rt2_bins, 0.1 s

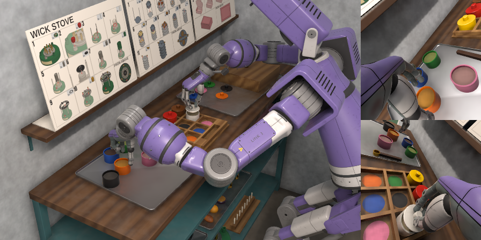R 539 -28 78, 0 0 -100, 70 71 0, 6, tips 15 36 124, 25 58 125, 6 56 125, -10 42 56. L 582 386 72, 0 -1 -100, -86 51 -1, 63, tips 15 -8 124, 24 -86 125, 6 -86 125, -10 -40 66. Base. Camera -150 1377 924, 40 -76 -51, -88 -47 1

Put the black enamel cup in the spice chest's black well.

0 128 128 128 128 128 128 255 128 128 128 128 128 128 128 128 128 128 128 128 130 143 127 129 128 131 87 128 128 128 128 128 128 128 128 128 128 128 128 128 128 128
